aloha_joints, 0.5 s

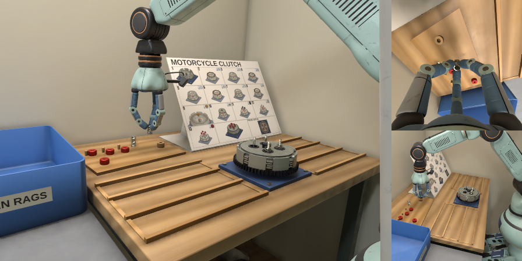R joints -25 28 78 -5 63 -109, 503 237 89, 1 0 -100, -73 69 -1, 10, tips 0 -13 147, 12 7 147, -11 6 146. Torso joints 166. Base. Camera -197 486 258, 85 -47 -24, -48 -88 4
[-0.443, 0.495, 1.366, -0.096, 1.098, -1.904, 0.07, 0.000, -0.013, 0.147, 0.012, 0.007, 0.147, -0.011, 0.006, 0.146, 0.166, 0.000, 0.000, 0.000]

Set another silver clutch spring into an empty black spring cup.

[-0.315, 0.178, 1.823, -0.071, 0.953, -2.072, 0.00, 0.000, -0.008, 0.145, 0.006, 0.002, 0.144, -0.006, 0.003, 0.144, 0.166, 0.000, 0.000, 0.000]
